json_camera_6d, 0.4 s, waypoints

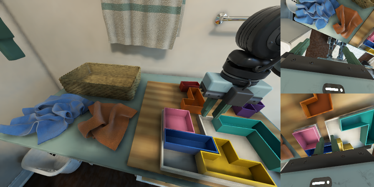R 215 60 287, -1 77 64, 97 16 -18, 22. L -264 -67 148, 0 78 63, 100 0 0, 110. Base. Camera 328, 0 -78 -63
{"right": {"position": [0.215, 0.060, 0.287], "rotation": [0.237, -0.615, 0.752, 0.971, 0.157, -0.178], "gripper": 0.022}, "left": {"position": [-0.264, -0.067, 0.148], "rotation": [-0.002, -0.631, 0.775, 1.000, -0.002, 0.001], "gripper": 0.110}, "base": [0.000, 0.000, 0.000]}

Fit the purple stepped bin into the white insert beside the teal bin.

{"right": {"position": [0.356, 0.031, 0.324], "rotation": [0.289, -0.605, 0.742, 0.957, 0.182, -0.225], "gripper": 0.022}, "left": {"position": [-0.264, -0.067, 0.148], "rotation": [-0.002, -0.631, 0.776, 1.000, -0.001, 0.001], "gripper": 0.110}, "base": [0.000, 0.000, 0.000]}
